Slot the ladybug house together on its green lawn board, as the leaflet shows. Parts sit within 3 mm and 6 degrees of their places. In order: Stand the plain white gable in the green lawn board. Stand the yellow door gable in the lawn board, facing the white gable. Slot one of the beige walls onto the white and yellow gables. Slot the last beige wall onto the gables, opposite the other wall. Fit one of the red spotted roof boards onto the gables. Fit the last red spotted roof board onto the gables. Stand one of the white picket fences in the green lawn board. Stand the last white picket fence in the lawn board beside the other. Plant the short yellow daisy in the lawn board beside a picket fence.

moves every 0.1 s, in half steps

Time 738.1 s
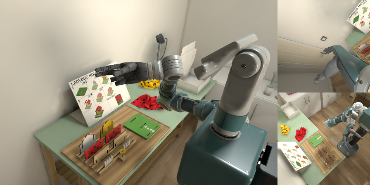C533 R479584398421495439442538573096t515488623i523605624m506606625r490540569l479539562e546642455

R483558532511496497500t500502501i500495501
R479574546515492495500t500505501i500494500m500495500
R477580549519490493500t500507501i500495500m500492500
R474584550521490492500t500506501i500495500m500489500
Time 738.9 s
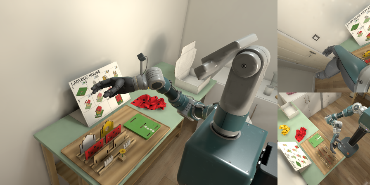C533 R470618418430520431436524573072t515503625i523591625m507590625r490540566l479539560e575659458

R473588549522490490500t500508499i500488500m500488500
R473588549522490490500t500510500i500488500m500488500
R474588547524490491500t500510500i500489500m500494500
R474588547524490491500t500511500i500490500m500495500
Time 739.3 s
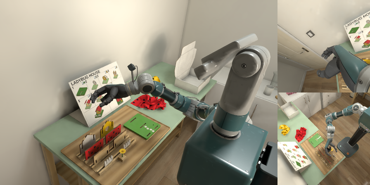C533 R464638429437535431431516571048t515513625i523576625m506577625r490540566l479539560e582660458

R473590544524490491500t500510500i500495500m500495500
R474592543523490493500t500510500i500495500m500495500
R473592540523490493500t500504500i500496500m500495500
R474592538524490491500t500504500m500495500e488498500
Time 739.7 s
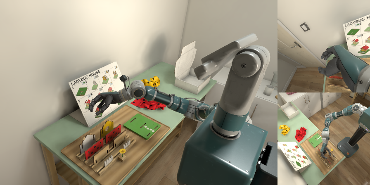C533 R459658439445550433426509567031t515524625i523569625m506571625r490540566l479539560e582661457

R474592535524490491500t500508498i500495499m500495499r500500499l500500499
R474594531521490492500t500502500i500499500m500498500r499500500l500501500
R475596525521490492500t500507498i500497499m500497499r500500499
R477590519520492494500t499498500i500502500m500500501r500500501l500500501
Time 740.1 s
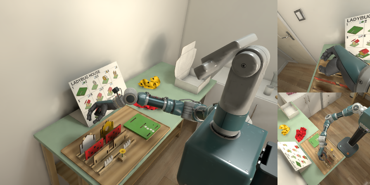C533 R454679447454563438421503562023t515529624i523566625m506567625r490540566l478539559e577662456

R481582512518494494500t500498500
R485572505512496496500
R488560500507498497500t500498501
R493536496
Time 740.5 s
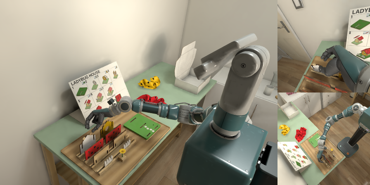C533 R450695449458570442419500559025t515527624i523567625m506567626r490540566l478539560e573665453

R498512496
hold
hold
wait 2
R500496496
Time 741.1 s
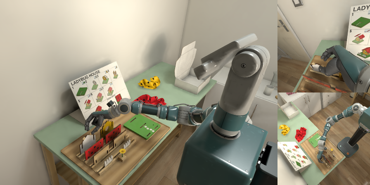C533 R450697449458570442419500559026t515527625i523567625m506567626r490540566l478539560e573665452

hold
hold
hold
R497512486
R493526477t500501500i500499501m500499500
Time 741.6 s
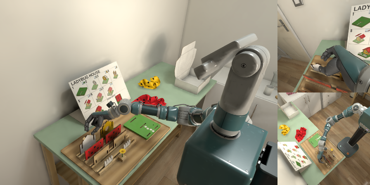C533 R450698447458570442419501559026t515527625i523567625m506567626r490540566l478539560e572666452

R491530476501500498500t500505499i500499500m500497499r500500499l501500499
R491522480t500502500i500499500r500500499
R490518482t500503499i500498499
R492516483t500506498i500497499m500497499r500500499l500500499
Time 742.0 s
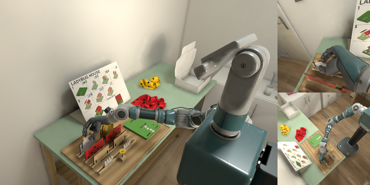C533 R447703444459571443419501559020t515530624i523565625m506564625r490540565l479539559e570668449

Rt500501500i500501500m499500500r500500501l500500501
R499502495t500504499i500499500m500498499r500501500l500500499
Rt501507499i500497500m500496499r500500497l500500498
Rt500501501i500497501m500497501r500500501l500500501
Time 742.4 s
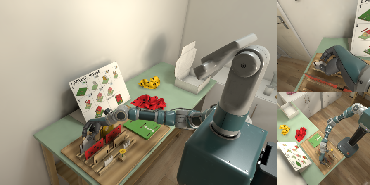C533 R447704443459571443419501559011t516536623i523563625m506561624r490540564l479539558e570669449

Rt500500501i500497500m500497501r500500501l500500501
R500498496t499499501i500496500m500497501
Rt500502501i500495500m500495500
Rt500503500m500495500
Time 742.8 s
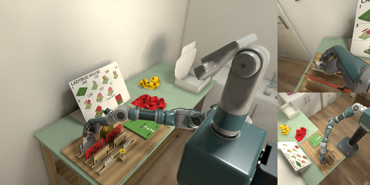C533 R447704443459571443419501559007t515536624i523559625m506557625r490540566l478539559e570669449

Rt500504500i500496500m500495500
Rt500505500i500495500m500497500
Rt499500500i500495500m500500499
Rt500499500i500495500m500501499
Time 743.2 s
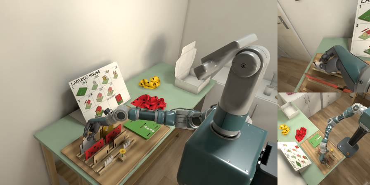C533 R447704443459571443419501559004t515536625i524554626m506555625r490540566l478539559e570669449

Rt500508497i499498498m500495498
Rt501516495i499496498m500492498r500500497l501500498
Rt502521493i498494497m499491497
Rt502519493m499491496r500500497l501500497
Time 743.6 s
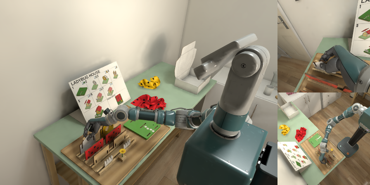C533 R447704443459571443419501559001t515538624i523555625m506554626r490540563l479539558e570669449

Ri498492497r500500497
Rm499490495r500500497l501500497
Rr500500497
hold
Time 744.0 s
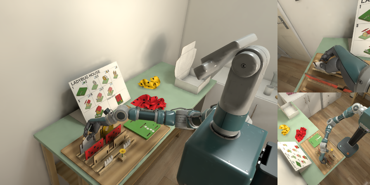C533 R447704443459571443419501559001t515538624i523554625m506554626r490540560l480539554e570669449

R501486498r500501497l500500498
R503464499e502484515
R506440501
R510424506r499501498l500501499
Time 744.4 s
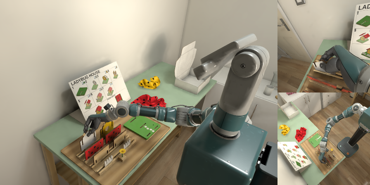C533 R448696444459571443419501559001t515539624i523555625m506554626r491541558l479539553e570666451

R517416515
R527412526502498501500
R542418539503498499500t502517494r500501499l500501499
R554430554
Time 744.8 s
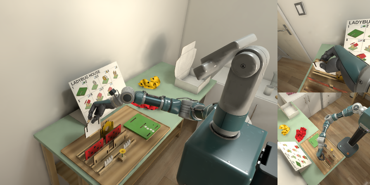C533 R454678451459572443419500559001t515538624i523555625m506554626r490542556l478541552e575660457

R565448563
R569466570
R572486574501500498500
R574502578e560478513
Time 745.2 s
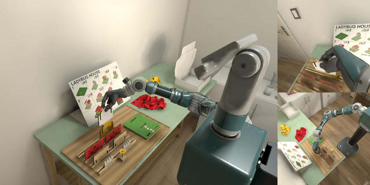C533 R469673467459572444419500559001t515538624i523555625m506554625r490542556l478541551e587654462

R575512576e556482508
R574520578e550488502
R572528574
R572536574503500499500
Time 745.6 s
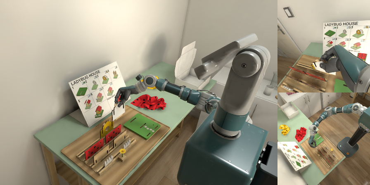C533 R485678484459572444419500559001t515538624i523555625m506554625r490542556l478541551e598651463

R569542570
R568548569
R560552563
R553556556
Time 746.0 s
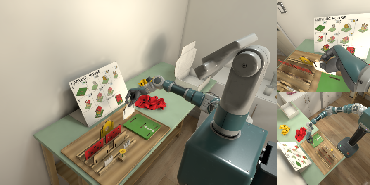C533 R499689499460573444419500559001t515538624i523555625m506554625r490542556l478541551e603652461

R543556545501500498500
R536554534
R525540520
R510520506
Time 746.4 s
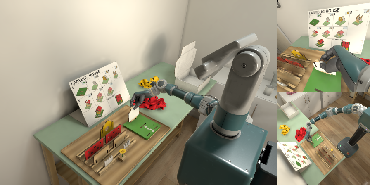C533 R505699506460573444419501559001t515538624i523555625m506554625r490542556l478541551e601656460

R501502498
hold
Rt501517494m500490495r500501500l500501500
R502500497503500502500
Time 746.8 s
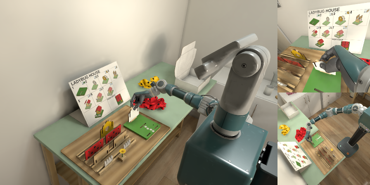C533 R505699506460573445419500559001t515538625i523555625m507554625r490543556l478542551e601656460

R502502497509500505500
R502502497509500505500
hold
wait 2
R499500495
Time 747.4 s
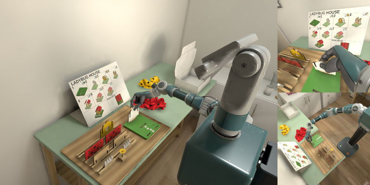C533 R505700506458574448419496559001t515538625i523554625m507554625r490543556l478542551e602657459

R500504493501500503500
R500506493
R500508496i499493497m498489494
R503510499496500502500
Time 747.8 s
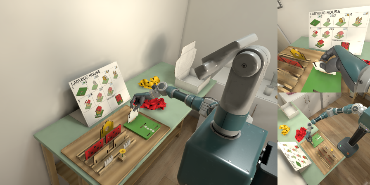C533 R505701506457574448419495559001t515538625i523554625m507554625r490543556l478542551e602658458

R504510500493500503500
R503508499496500502500
hold
hold
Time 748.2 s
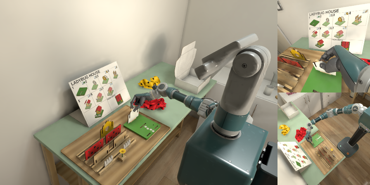C533 R505702506456571446419494559001t516538625i524555625m506553625r490543556l478542551e600659458

hold
R502508497500498500500t502525489i497488495m499486492
R502514497499498502500t503531484i497485493m499483489
R500516496t503532484
R500518496500498500500i496484493m498482489
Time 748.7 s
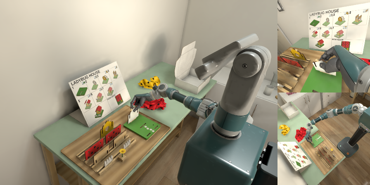C533 R505703506455570445419494558000t517539624i525554625m506553625r490543556l478542551e599659458

R502520497500498500500
R502522497499498502500
R503522495500500500500t500530485
hold
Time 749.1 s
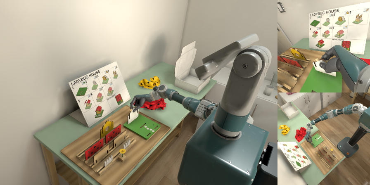C533 R505704507454569445419492558000t517540624i522555625m506553625r490543556l478542551e597660457

hold
hold
R503510490t499523490i499487495m499486493
R505506491t499508498i500495499m500495498
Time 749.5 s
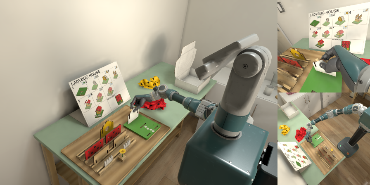C533 R505704507454569445419492558000t517540624i522555625m507553625r490543556l478542551e598660457

R505504491t500499500i500501500m499500500
R503500490i499502500m498501500
Rt500499499i499502499m499502499
R501498494t500499499i499502499m499502499
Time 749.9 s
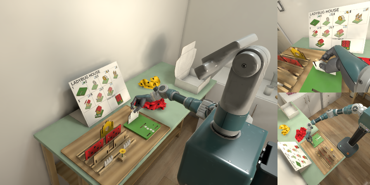C533 R506704506455570445419493558004t517537624i521557626m506556625r490543556l478542551e599660457

Rt499495500i500505500m499506500r500499501l500499501
Rt498492500i501507500m500509500r500498504l500500503
Ri502506500m501507500l500499504
Ri502503500r500499507l501498506
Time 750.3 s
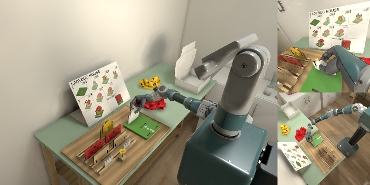C533 R506704506455570445419493558018t516530624i522563625m506564625r490541559l478541554e599660457

R500494496
R502480497r500500504l500500502
R501464498r500500502l500500502e508482510
R498456496r500500502
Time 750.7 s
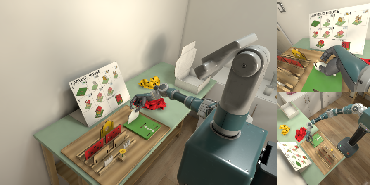C533 R506701506455570445419493558021t515529624i523564625m506565625r490541565l478540558e601659458

R492456490
R480462479499500497500
R465466469
R445476455499500497500
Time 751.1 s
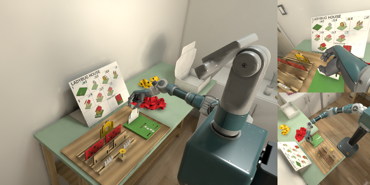C533 R502693503456570445419494558021t515529624i523564625m506565625r490541566l478540559e602656459

R431486444498500496500
R425496435496500495500
R421502433498502496500
R424512433498502496500e461508499
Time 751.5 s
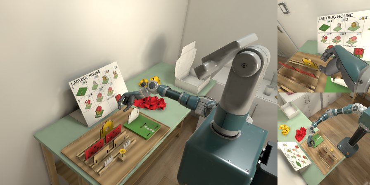C533 R486692490458570443419498558021t515529624i523564625m506565625r490541566l478540559e596657459

R431516437498502496500
R442522446
R454524453499500497500
R474516470
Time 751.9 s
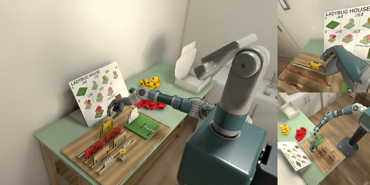C533 R474696479459571442419501559021t515529624i523564625m506565625r490541566l478540559e588660458

hold
hold
hold
R493510489
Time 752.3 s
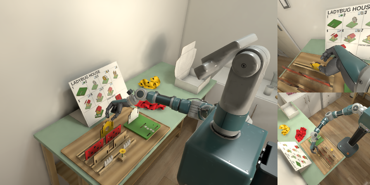C533 R473697478459571442419501559021t515529624i523564625m506565625r490541566l478540559e588660458

R486522480t500501500i500499500m500499500
R484526476t500503500
R488522481500502500500t500501500i500499500
R490518482t500501500i500499500
